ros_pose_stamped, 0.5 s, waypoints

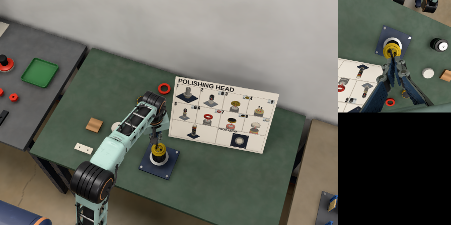R 464 -110 220, 0 0 -100, -45 89 0, 3. Base. Camera -153 -289 1614, 47 10 -88, 20 -98 0
pose: {position: {x: 0.4642, y: -0.1104, z: 0.2201}, orientation: {x: -0.231, y: 0.973, z: -0.001, w: 0.001}}
gripper: {position: 0.0030}
base: {forward: 0.0000, left: 0.0000, turn_left: 0.000}

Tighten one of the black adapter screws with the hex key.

pose: {position: {x: 0.4638, y: -0.1078, z: 0.2190}, orientation: {x: 0.277, y: 0.961, z: 0.001, w: 0.000}}
gripper: {position: 0.0000}
